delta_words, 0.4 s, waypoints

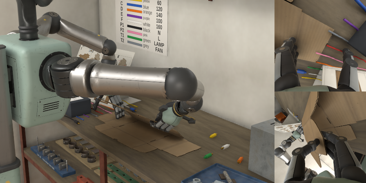R 75 639 1650, -49 58 65, -14 69 -72, 0, tips 0 -10 143, 23 6 145, 0 5 146, -23 5 146. L -149 718 2007, -6 100 3, -85 -7 53, 126, tips 0 75 145, 23 -74 147, 0 -74 147, -23 -73 147. Base. Camera 1591, 0 30 96, 100 1 0

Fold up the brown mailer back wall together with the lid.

R right 61 up 47 away 47 tipnear 18 cw 9 tipleft 32t500521489i500483491m500484491r500483490 L left 4 down 7 away 2 tipaway 1 tipleft 2 close 9t500499500i500507503m500506502r500506503 B500500500
